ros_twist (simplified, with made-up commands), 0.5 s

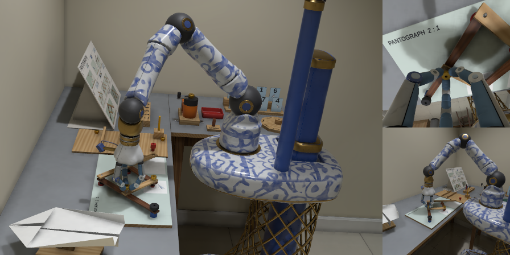R 442 213 65, 0 0 -100, -70 -71 0, 13, tips 0 -14 146, 12 7 146, -13 7 146. Base. Camera 420 1538 862, -11 -91 -40, -99 7 10

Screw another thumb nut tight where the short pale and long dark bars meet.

twist: {linear: {x: 0.000, y: 0.000, z: -0.011}, angular: {x: 0.00, y: 0.00, z: 0.00}}
gripper: {position: 0.000}
thumb: {thumb_x: 0.000, thumb_y: 0.000, thumb_z: 0.000}
index: {index_x: 0.000, index_y: 0.000, index_z: 0.000}
middle: {middle_x: 0.000, middle_y: 0.000, middle_z: 0.000}
cmd_vel: {linear: {x: 0.000, y: 0.000}, angular: {z: 0.000}}
